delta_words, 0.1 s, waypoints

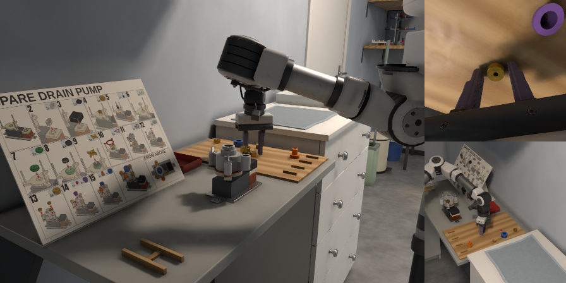R 133 336 1156, 0 100 0, -99 0 -17, 36. Base. Camera 363, 0 26 97, 100 -1 0

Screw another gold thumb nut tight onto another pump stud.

R up 1 cw 1 close 22 B500500500
